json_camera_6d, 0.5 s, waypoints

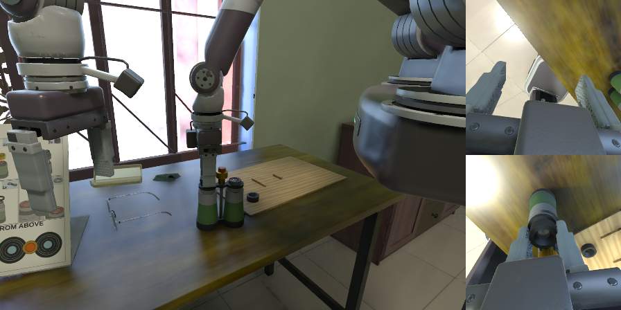R -58 53 617, -2 94 33, -21 -32 92, 34. L -209 37 356, -2 94 33, 23 -32 92, 94. Base. Camera 382, 3 -94 -33
{"right": {"position": [-0.058, 0.053, 0.617], "rotation": [-0.977, 0.048, -0.210, -0.214, -0.325, 0.921], "gripper": 0.034}, "left": {"position": [-0.209, 0.037, 0.356], "rotation": [-0.973, -0.093, 0.212, 0.231, -0.318, 0.920], "gripper": 0.094}, "base": [0.000, 0.000, 0.000]}

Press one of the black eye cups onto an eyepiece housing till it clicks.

{"right": {"position": [-0.059, 0.054, 0.618], "rotation": [-0.977, 0.049, -0.209, -0.214, -0.325, 0.921], "gripper": 0.053}, "left": {"position": [-0.209, 0.037, 0.356], "rotation": [-0.973, -0.092, 0.212, 0.231, -0.318, 0.920], "gripper": 0.094}, "base": [0.000, 0.000, 0.000]}
